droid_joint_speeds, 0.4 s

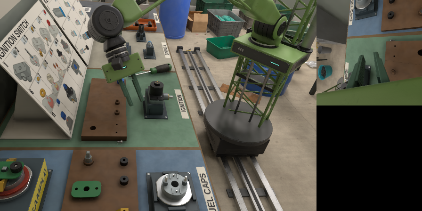R joints 4 60 52 39 75 100, 1119 77 96, -2 61 -79, 89 -35 -29, 24. Torso joints 592. Base. Camera 1558 520 559, -62 -51 -59, -69 71 11

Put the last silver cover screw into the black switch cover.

[-0.26, 0.35, -0.84, -1.17, 0.12, 1.12, 0.77, 0.000, 0.000, 0.000, 0.000]
